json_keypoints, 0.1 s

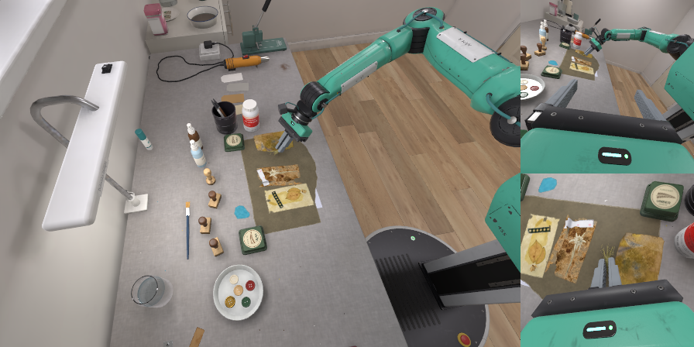R 546 -501 33, 53 22 -82, 38 -92 0, 6. L 528 88 205, -22 -96 -18, -96 18 21, 110. Camera 681 -1 706, -6 -52 -85, -99 16 -3
{"right": {"points": [482.3, -527.0, 131.6, 540.9, -488.8, 33.2, 551.0, -513.0, 33.3]}, "left": {"points": [554.3, 203.2, 226.1, 465.4, 99.8, 218.8, 590.2, 76.3, 190.9]}}

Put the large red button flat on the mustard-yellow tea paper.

{"right": {"points": [483.8, -554.1, 131.3, 541.2, -514.3, 32.8, 551.9, -538.2, 32.9]}, "left": {"points": [554.4, 203.0, 226.0, 465.6, 99.6, 218.6, 590.4, 76.1, 190.9]}}
